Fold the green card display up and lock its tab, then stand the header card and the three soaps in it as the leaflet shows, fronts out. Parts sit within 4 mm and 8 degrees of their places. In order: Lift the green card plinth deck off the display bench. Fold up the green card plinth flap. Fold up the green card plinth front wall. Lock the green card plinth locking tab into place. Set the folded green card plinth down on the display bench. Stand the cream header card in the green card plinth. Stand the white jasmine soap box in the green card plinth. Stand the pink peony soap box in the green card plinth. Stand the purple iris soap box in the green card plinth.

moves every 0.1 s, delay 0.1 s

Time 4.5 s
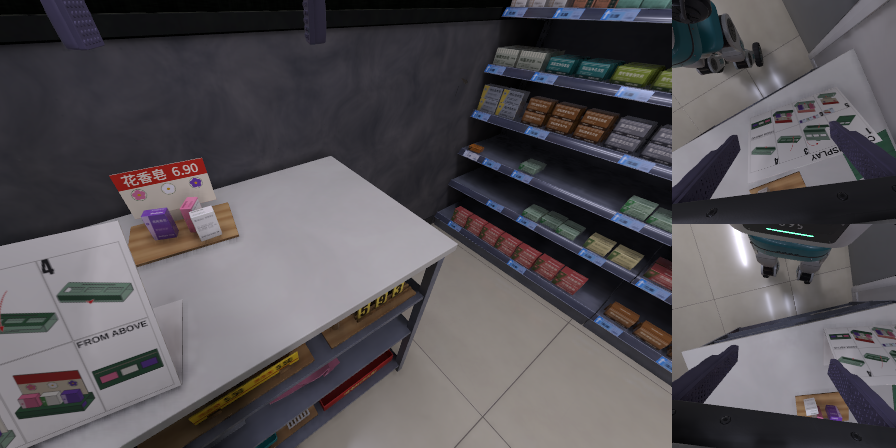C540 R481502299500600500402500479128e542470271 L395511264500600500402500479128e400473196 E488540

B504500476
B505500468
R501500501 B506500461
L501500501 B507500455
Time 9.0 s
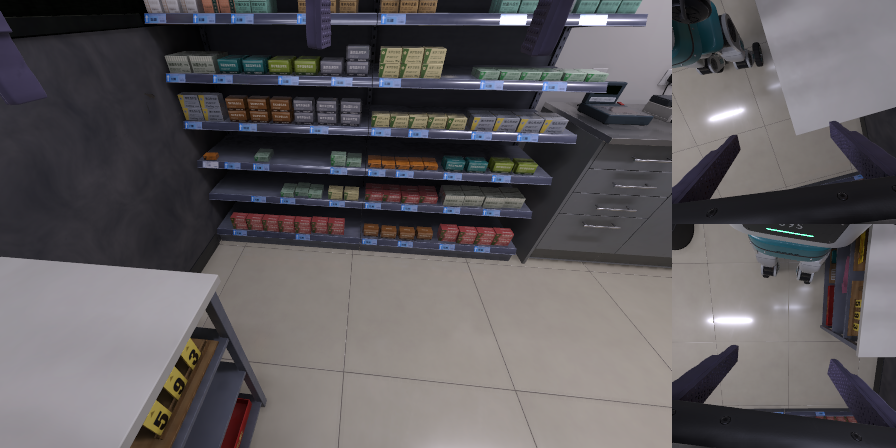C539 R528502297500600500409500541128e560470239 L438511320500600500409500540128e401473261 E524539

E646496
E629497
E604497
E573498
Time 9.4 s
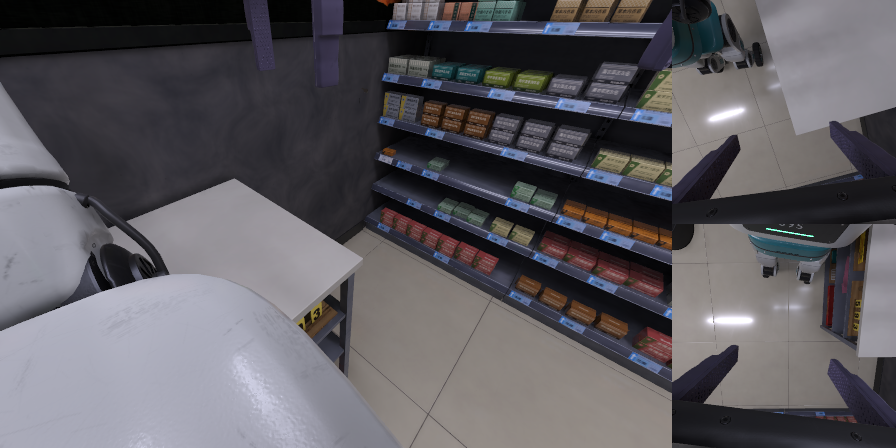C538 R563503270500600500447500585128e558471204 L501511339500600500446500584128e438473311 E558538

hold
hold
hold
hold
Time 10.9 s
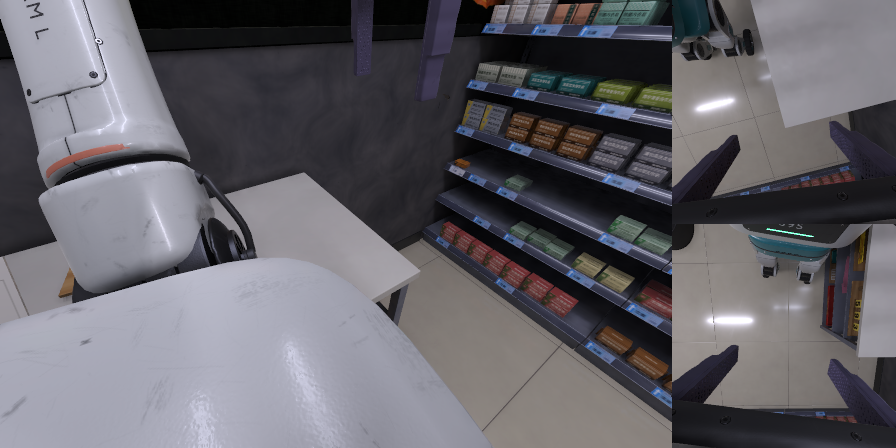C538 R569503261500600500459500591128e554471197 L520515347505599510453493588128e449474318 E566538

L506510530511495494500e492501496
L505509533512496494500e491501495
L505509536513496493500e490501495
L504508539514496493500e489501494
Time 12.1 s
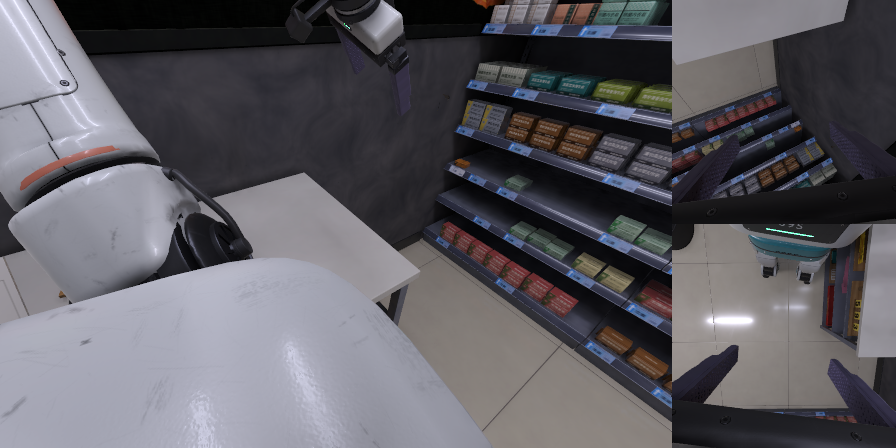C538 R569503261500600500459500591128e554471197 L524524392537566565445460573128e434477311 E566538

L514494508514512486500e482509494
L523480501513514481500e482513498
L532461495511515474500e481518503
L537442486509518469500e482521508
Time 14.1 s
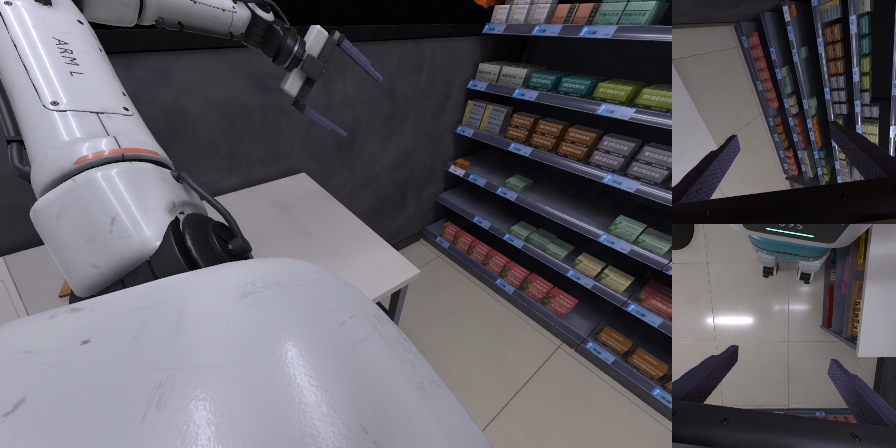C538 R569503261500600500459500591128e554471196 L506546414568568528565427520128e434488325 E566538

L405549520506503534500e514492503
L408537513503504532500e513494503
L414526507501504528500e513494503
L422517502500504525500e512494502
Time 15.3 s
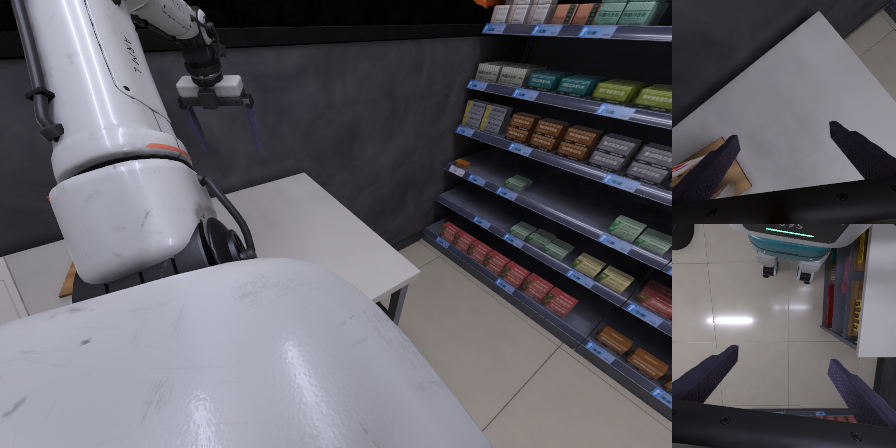C538 R569503261500600500459500591128e554471197 L432566417499597524600500504128e443485328 E566538

hold
hold
B497500500
B490500499
B480500498
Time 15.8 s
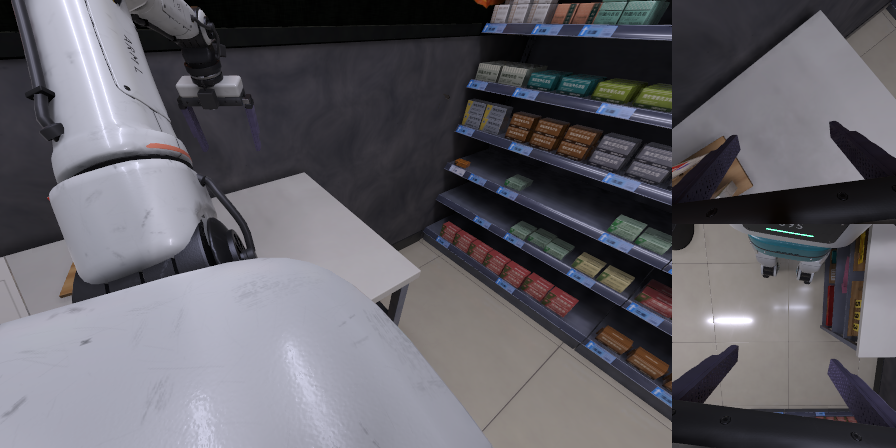C538 R569503261500600500459500591128e554471196 L432566417499597524600500505128e442484328 E566538

B468500498
B458500497
B450500497
B444500496
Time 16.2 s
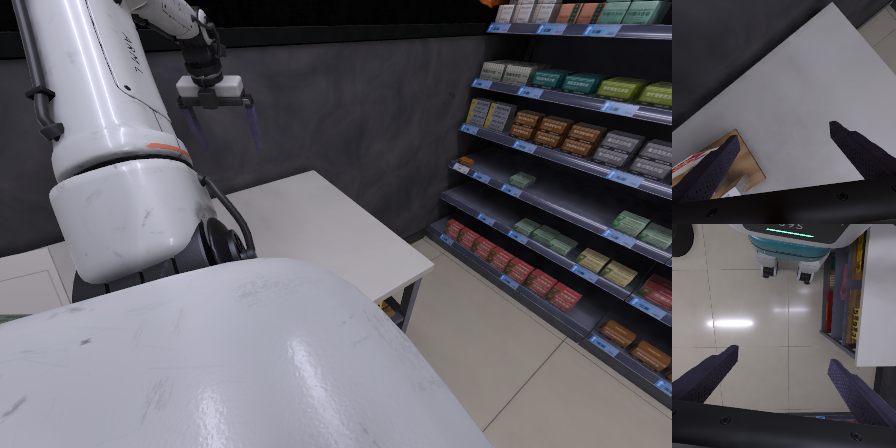C538 R569503261500600500459500591128e554471197 L432566417499597524600500505128e443484328 E566538

B439500495
B436501495
B435501495
B435500495
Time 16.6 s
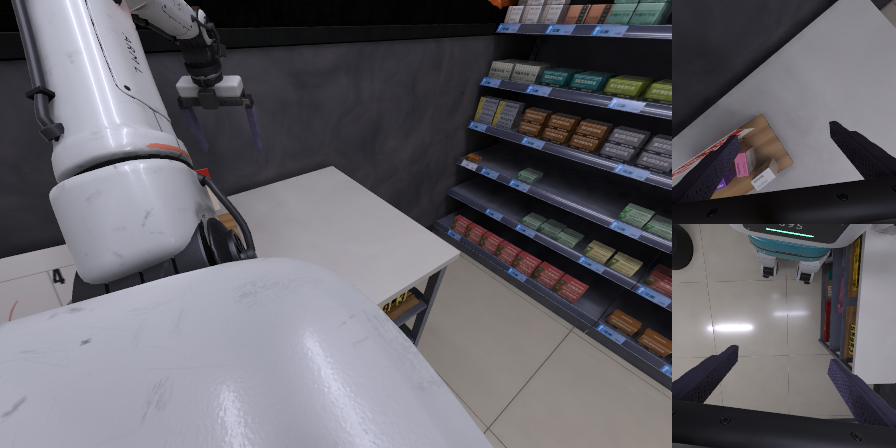C538 R569503261500600500459500591128e554471197 L432566417499597524600500505128e443484328 E566538

B437500496
B441500496
B448500496
B455500496
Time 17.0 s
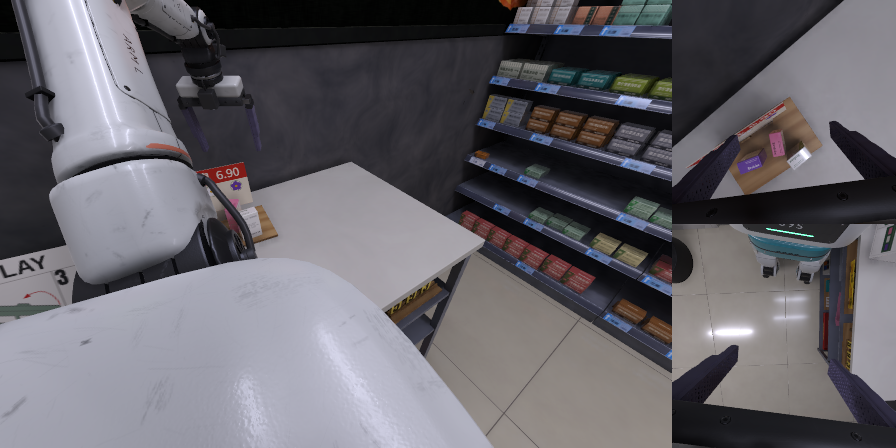C538 R569502261500600500459500591128e555471197 L432566417499597524600500505128e443485328 E566538

B464500497
B473500498
B484500499
B494500501
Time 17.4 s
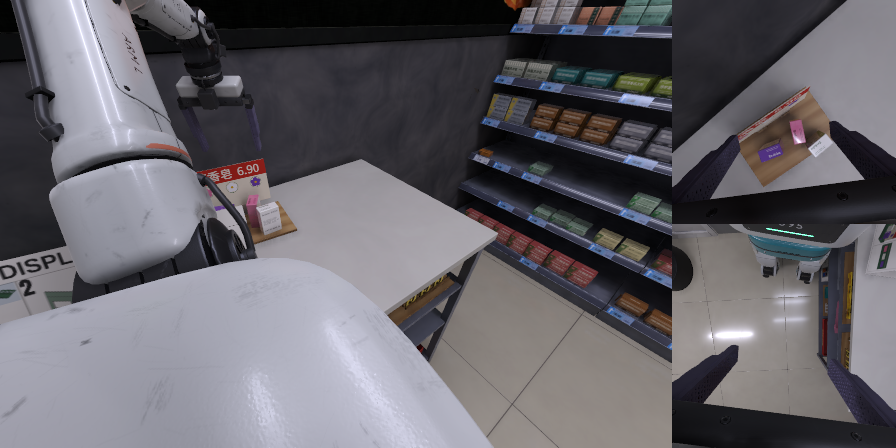C538 R569502261500600500459500591128e555471197 L432566417499597524600500505128e443485329 E566538

B500500508
B501500521
L499500500 B500500535
L497500500 B499500547
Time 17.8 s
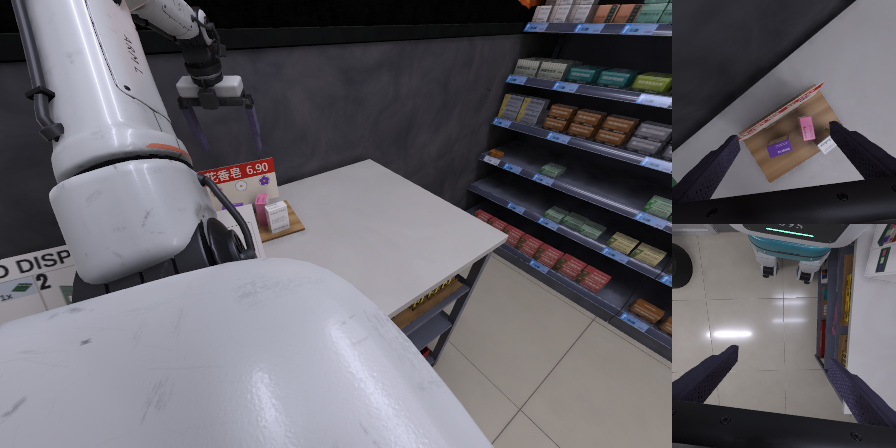C538 R569503261500600500459500591128e554471197 L432566417499597524600500505128e442484328 E566538

R498500501 L497500500 B499500557
B500500565
L499500499500499500500 B500500571
B500500573
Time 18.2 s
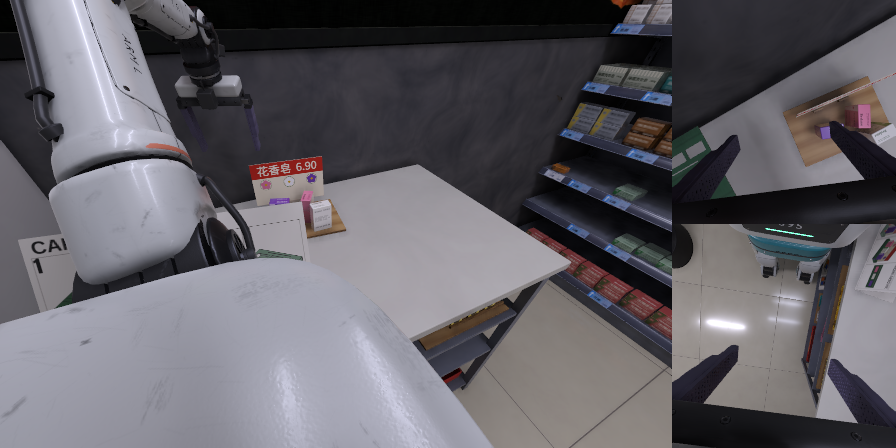C538 R569503261500600500459500591128e554471197 L431566417499597524600500505128e442484328 E566538

B500500572
B500500568
B500500561
L501500500 B500500553
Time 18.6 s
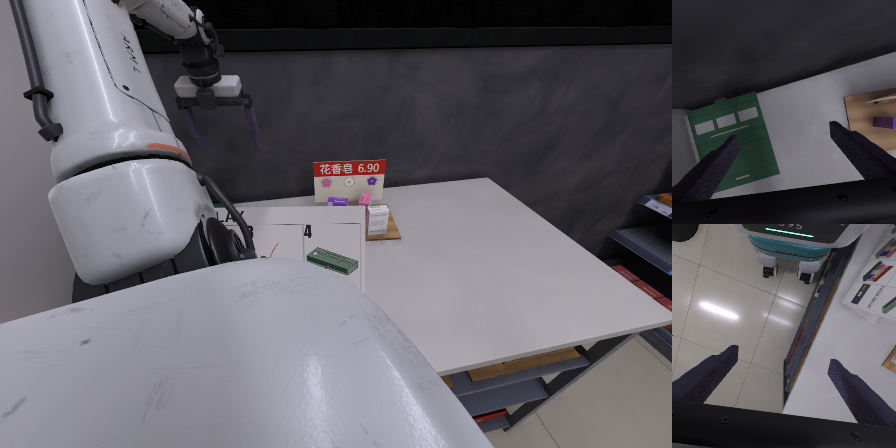C538 R569503261500600500459500591128e554471197 L431566417499597524600500505128e442484328 E566538

B500500542
L501500500 B500500529
L502500501 B500500515
R501500499 L503500501
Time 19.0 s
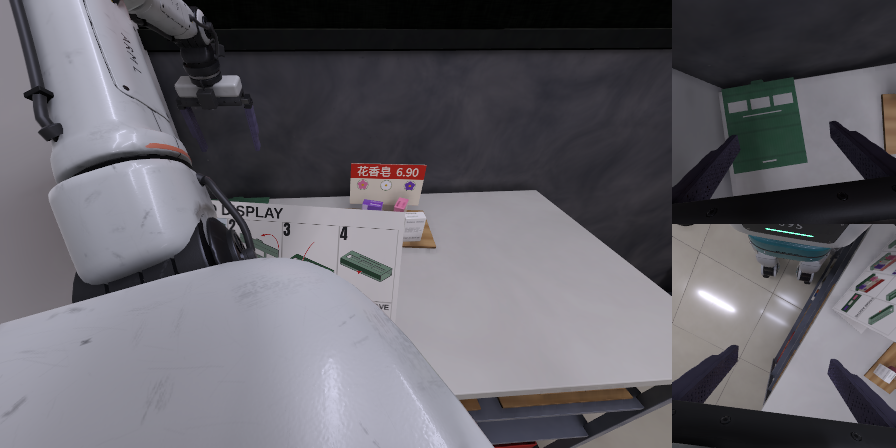C538 R569503261500600500459500591128e554471197 L432566417499597524600500505128e443484328 E566538

hold
hold
L499500500500501500500
hold
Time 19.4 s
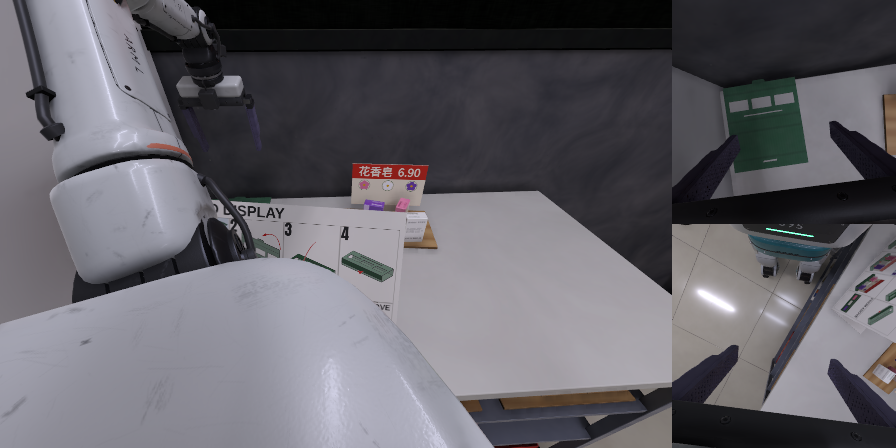C538 R569503261500600500459500591128e554471197 L432566417499597524600500505128e443485328 E566538

hold
hold
L488517509504500500474
L476533517507499500460
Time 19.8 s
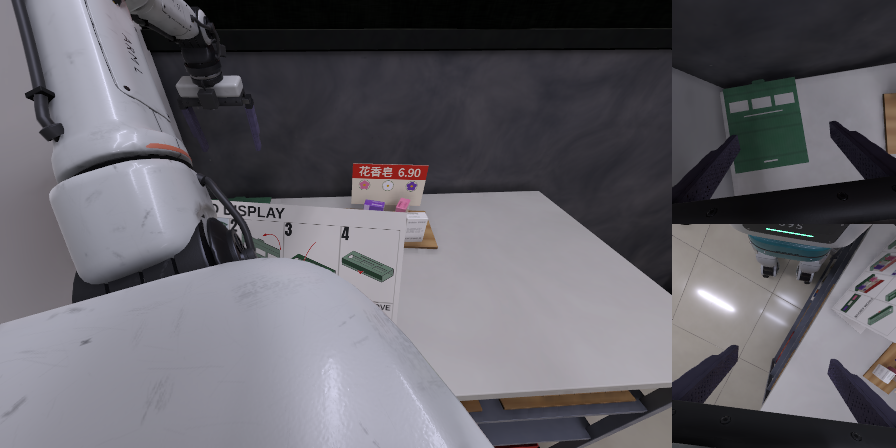C538 R569503261500600500459500591128e554471197 L430568419499596526600500505128e441486329 E566538

L472540521508499500460
L472539521509499501460
L473538520509499501460
L473537520509499501460
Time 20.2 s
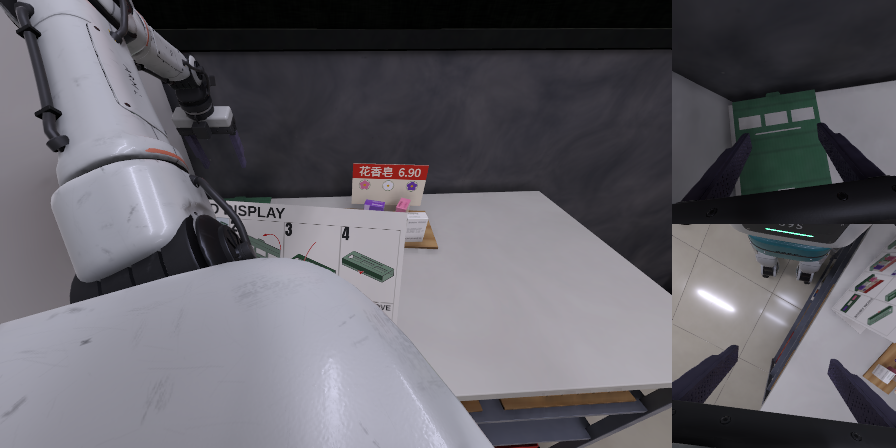C538 R569503261500600500459500591128e554471197 L418586428498593537600500506075e434497333 E566538

L475538519508500501460
L478539516507500501470
L482538511505499501500
L486537508504499501500
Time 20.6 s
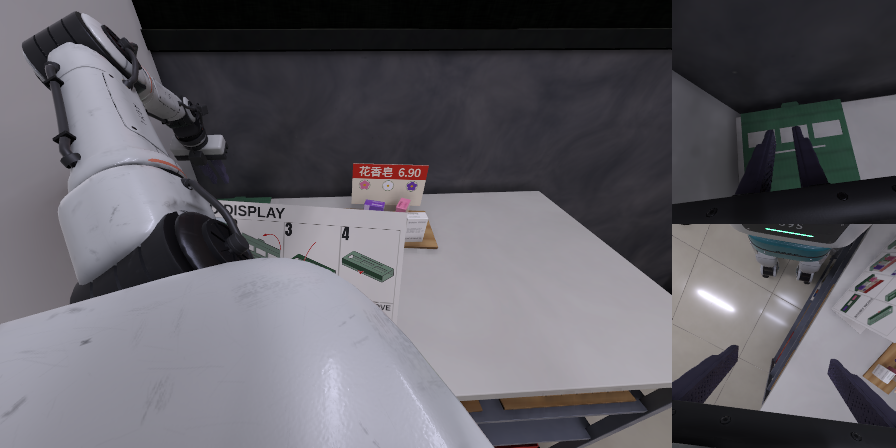C538 R569503261500600500459500591128e554471197 L408603434497589546600500506025e429511338 E566538

L490537505
L492535503
L496522502
hold
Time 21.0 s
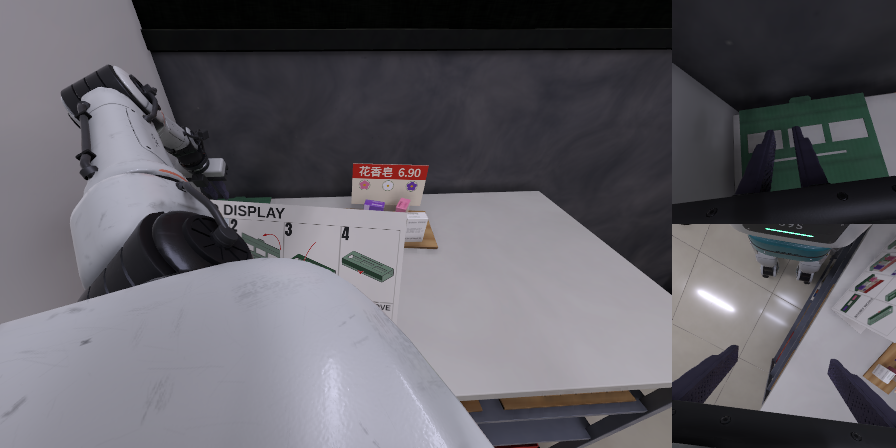C538 R569503261500600500459500591128e554471196 L405617436497588548600500506025e429522341 E566538

hold
hold
L500513500499500500500
L499524499
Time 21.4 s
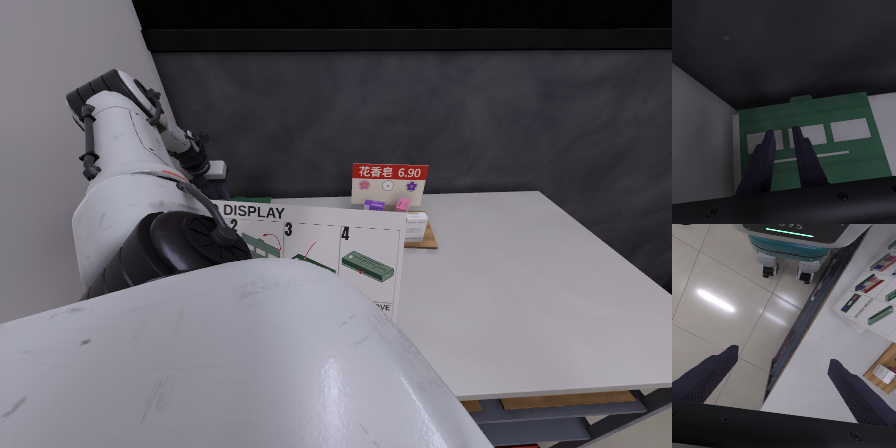C538 R569503261500600500459500591128e554471197 L405619436497588547600500507025e429524342 E566538

L500523500
L500514500
L500507500
hold
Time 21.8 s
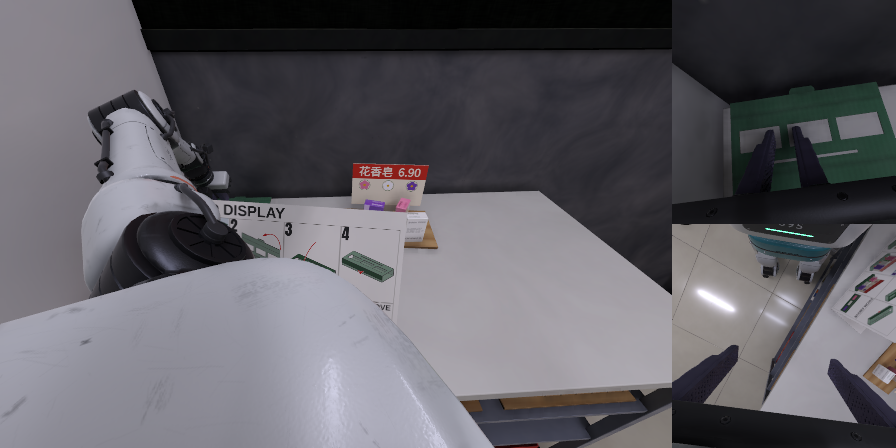C538 R569503261500600500459500591128e554471197 L405626436497588547600500507025e430529343 E566538

hold
L500501500500500500475
hold
hold
hold
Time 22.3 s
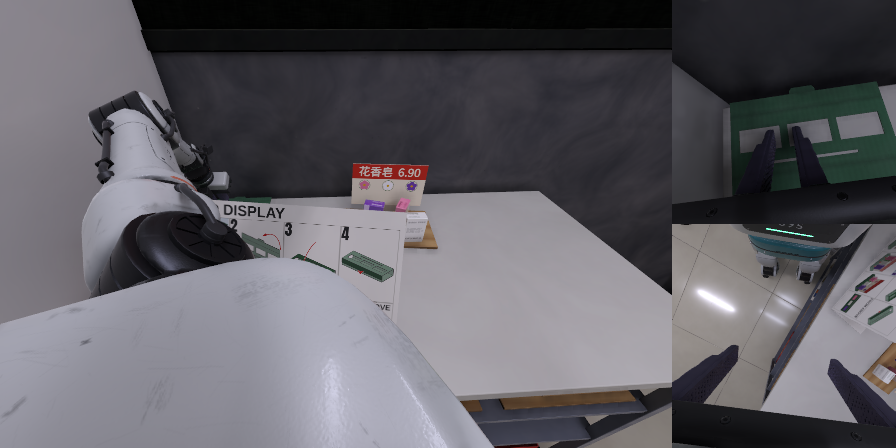C538 R569503261500600500459500591128e554471197 L405626436497588547600500507010e430529343 E566538

hold
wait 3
L509502495495500500500
L517502489491500499500
L521502486490500499500
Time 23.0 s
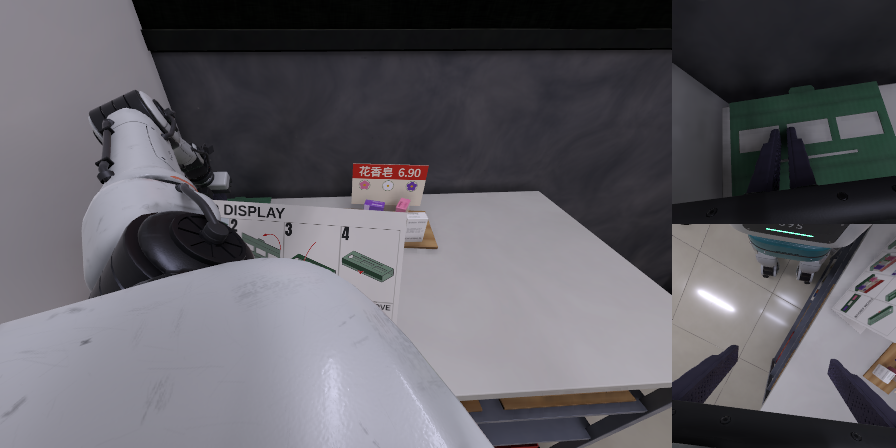C538 R569503261500600500459500591128e554471197 L408626434497590543600500507010e432527344 E566538

L522502486490500499500
L521502487491500499500
L520502487491500499500
L521502487490500499500
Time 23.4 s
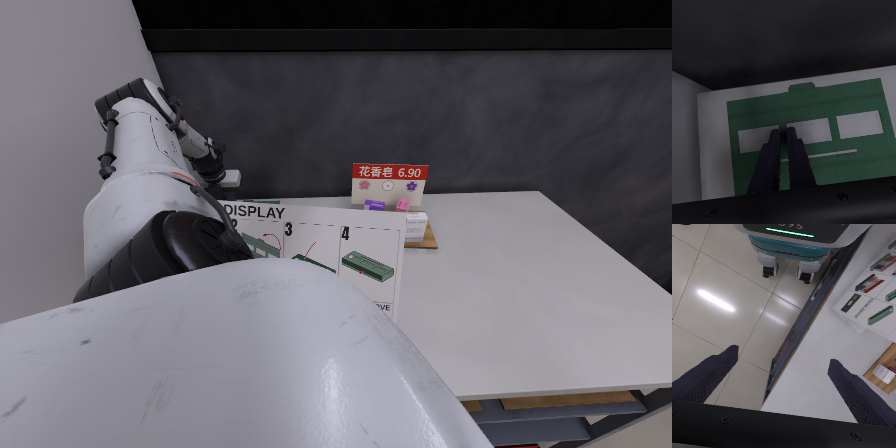C538 R569503261500600500459500591128e554471197 L416626428498595530600500507010e434524345 E566538

L521502487490500499500
L520502487490500499500
L521502487490500499500
L521502487490501499500
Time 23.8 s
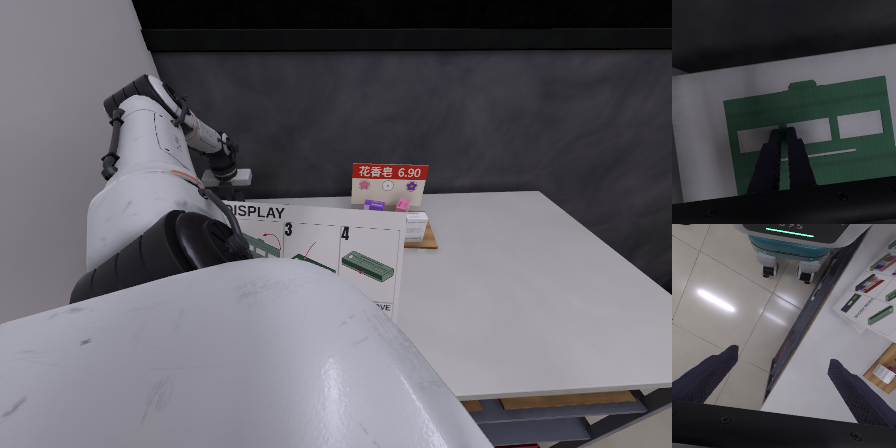C538 R569503261500600500459500591128e554471197 L426626423498599516600500507010e437525346 E566538

L521502487490501499500
L520502487491500499500
L519501488491500499500
L512492492494500499500
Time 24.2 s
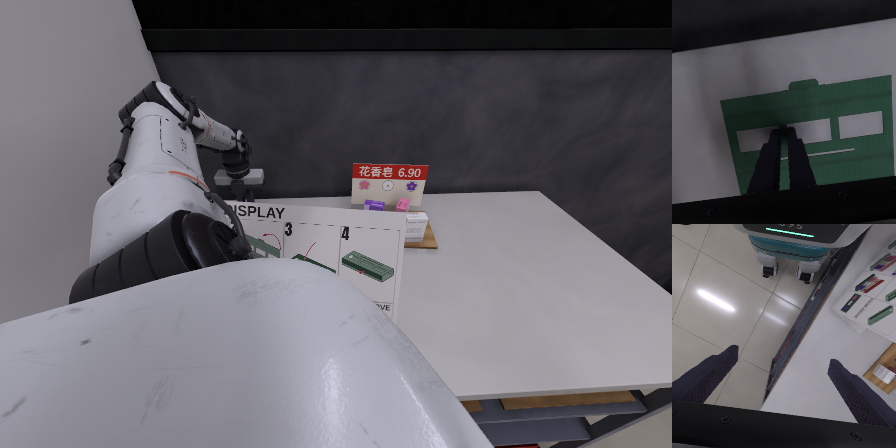C538 R569503261500600500459500591128e554471197 L434627417500600502600500506010e439528348 E566538

L503482498
L500477500
L500478500
L500487501
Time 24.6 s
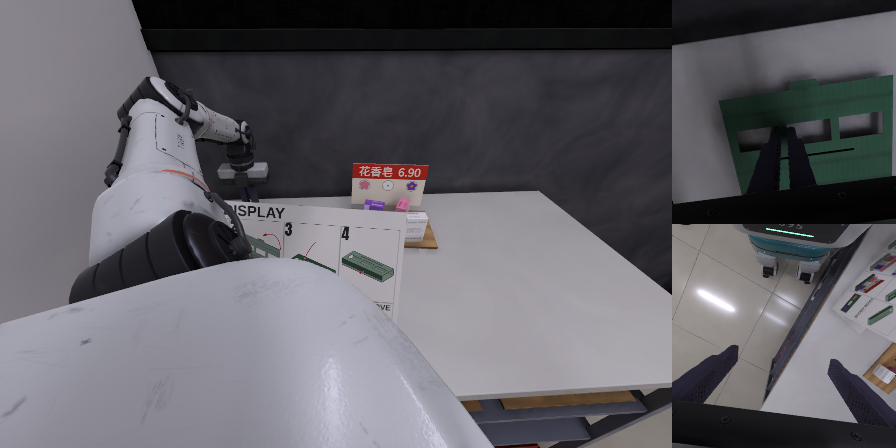C538 R569503261500600500459500591128e554471197 L437619416500600499600500507010e438523347 E566538

L500496500
hold
hold
L501481501501500500500
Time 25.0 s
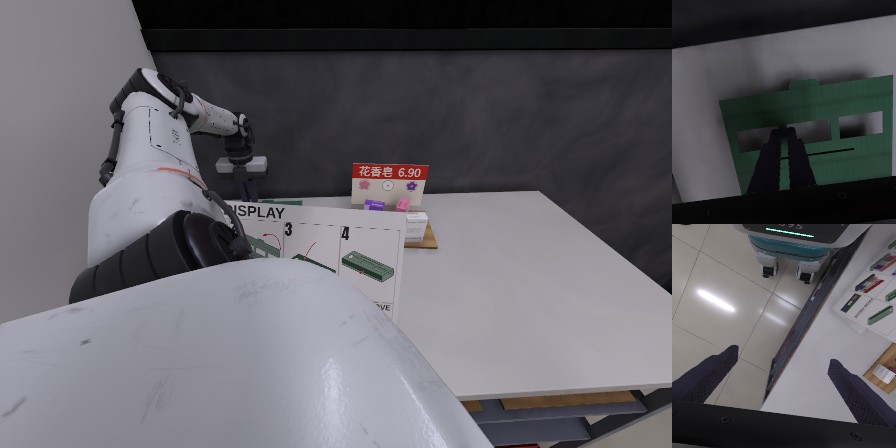C538 R569503261500600500459500591128e554471197 L437617416500600499600500507010e438523346 E566538

L502461501502500500500
L502453500503500500500
L503455499502500500500
L502456500502500500500e494480489
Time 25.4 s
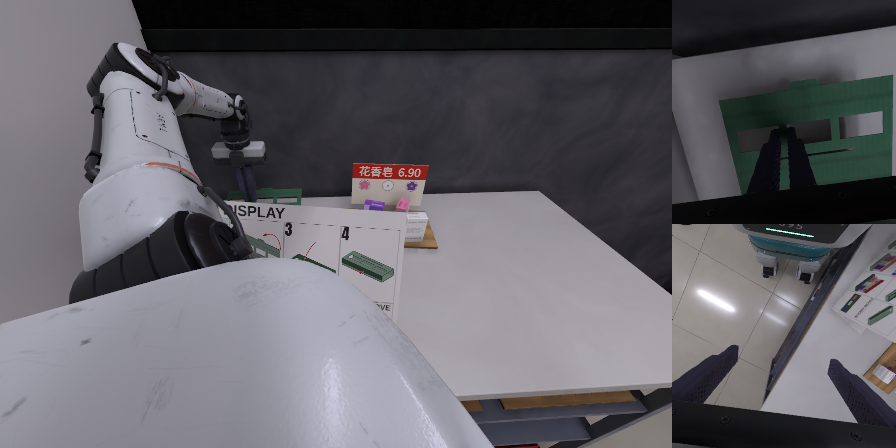C538 R569503261500600500459500591128e554471197 L437601416500600502600500507010e435511342 E566538

L502456501502500500500
L502455500502500499500
L502455500503500500500
L503455500503500500500
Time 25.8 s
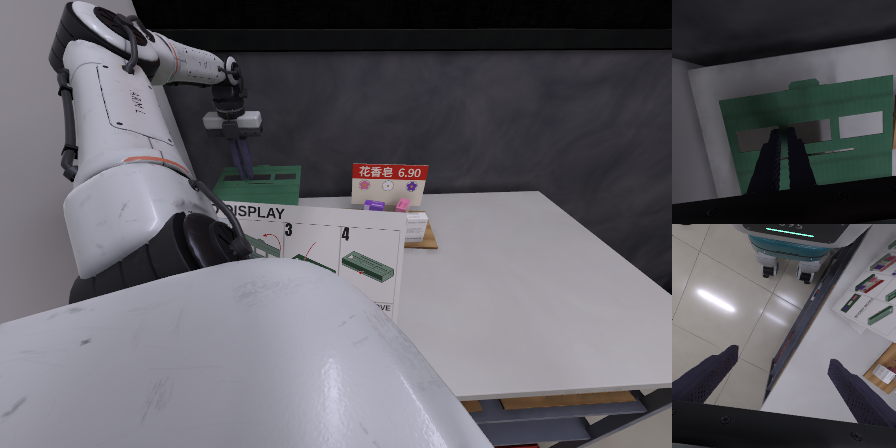C538 R569503261500600500459500591128e554471197 L438582416500600506600500507010e434503337 E566538

L503459500502500500500
L502475500
hold
hold
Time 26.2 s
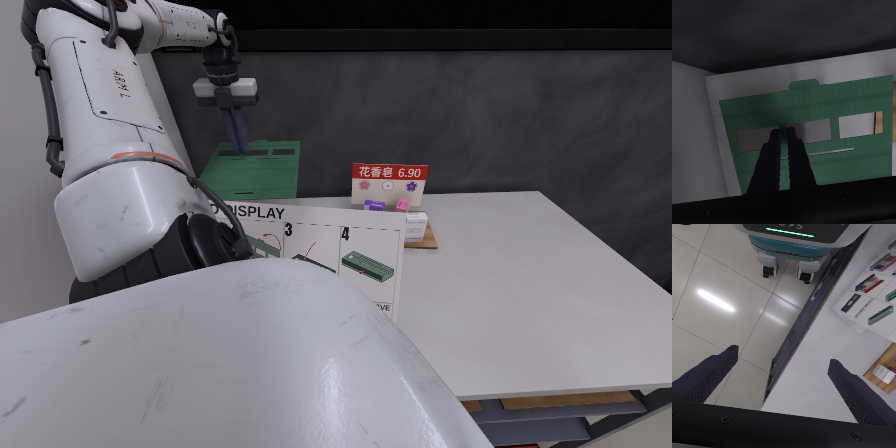C538 R569503261500600500459500591128e554471197 L439567416499600509600500507010e435498335 E566538

hold
L499500500 B500500499
B500500491
L500500500 B500500475
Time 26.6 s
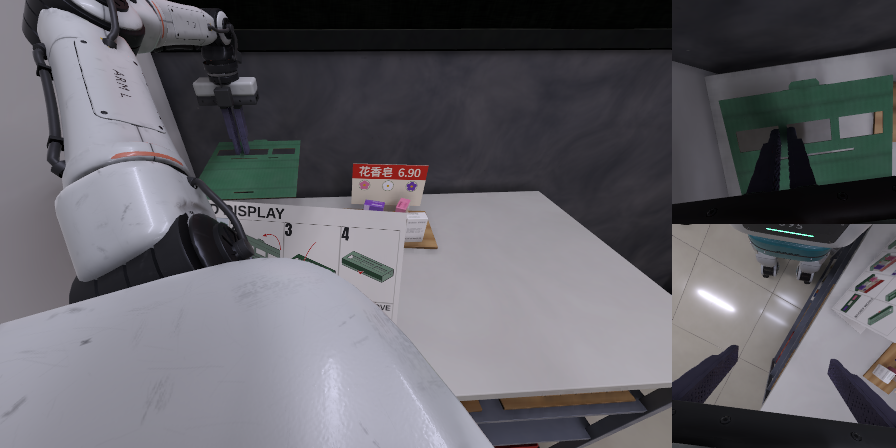C538 R569503261500600500459500591128e554471196 L439568416499600509600500507010e436499335 E566538

L502500500 B500500459
R502500499 L503499500 B500500446
L502499500 B500500437
R500500499 L501500500 B500500434
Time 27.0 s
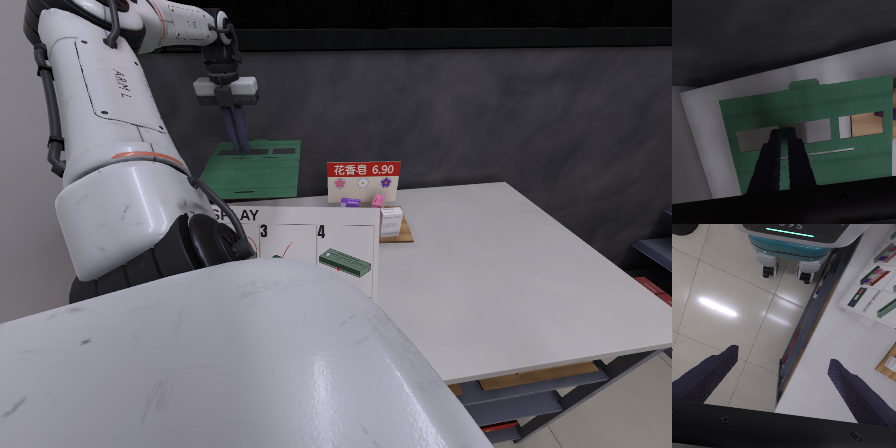C538 R569503261500600500459500591128e554471195 L440568416499600509600500506010e438499337 E566538

B500500436
B500500443
B500500455
L499500500 B500500470
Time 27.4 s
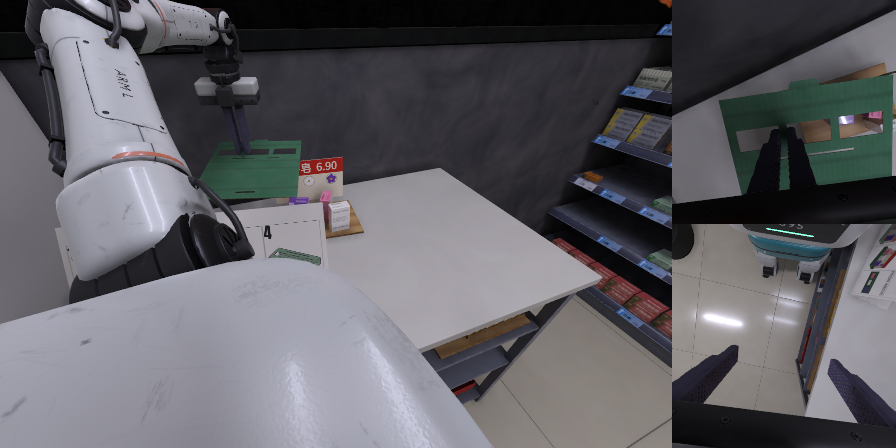C538 R569503261500600500459500591128e554471195 L440568416499600509600501507010e437498336 E566538

L498500500 B500500487
R499500501 L497500500 B504500498
B512500501
B523500500
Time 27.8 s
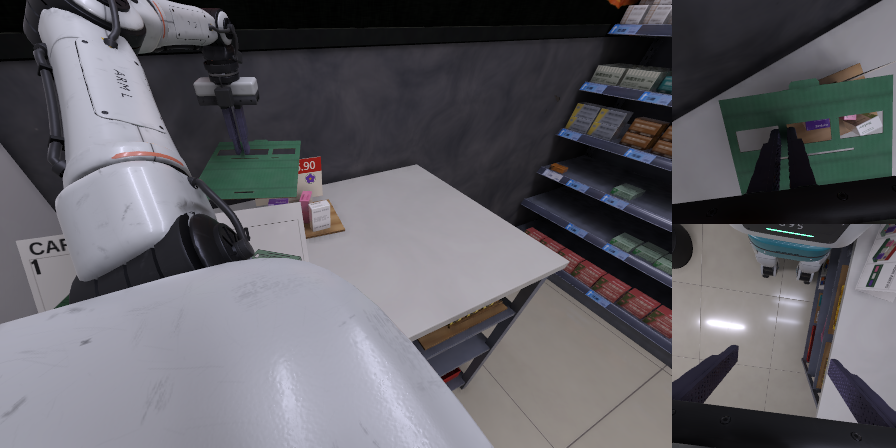C538 R569503261500600500459500591128e556471197 L439568416500600509600500507010e436499336 E566538

B532500500
B540500500
B548500499
B554500499
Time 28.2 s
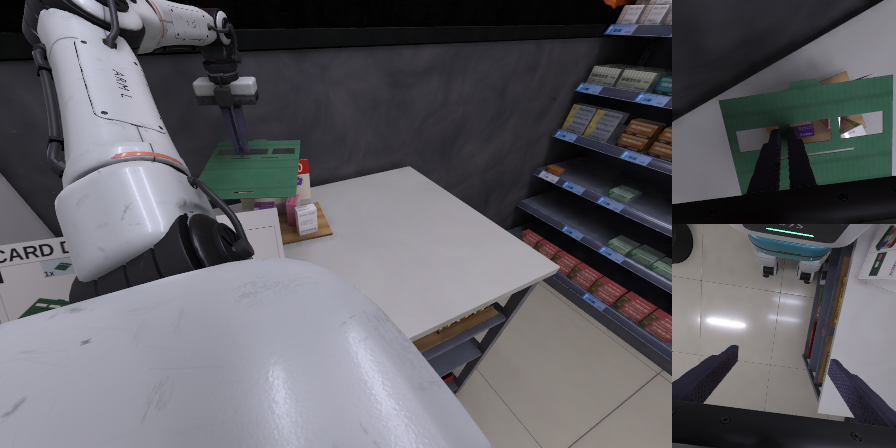C538 R569503261500600500459500591128e557471198 L439568416500600509600500507010e438499337 E566538

B559500500
B563500500
B566500500
B568500499
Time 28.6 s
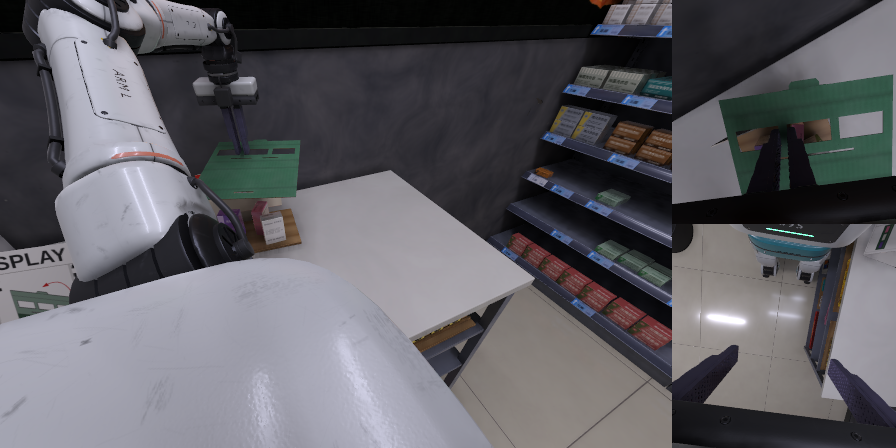C538 R569503261500600500459500591128e558471198 L439568416499600509600500507010e439499337 E566538

B568500499
B566500500
B563500500
B559500500
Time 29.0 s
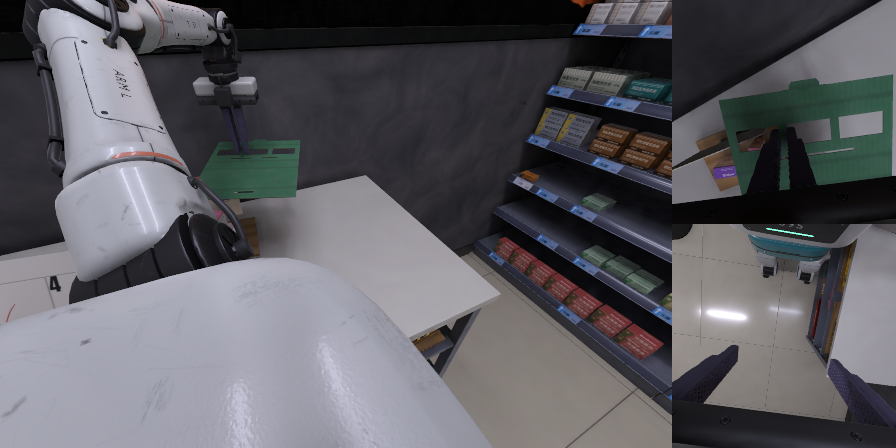C538 R569503261500600500459500591128e557471198 L439568416499600509600500507010e438498337 E566538

B554500499
B547500499
B540500500
B532500500
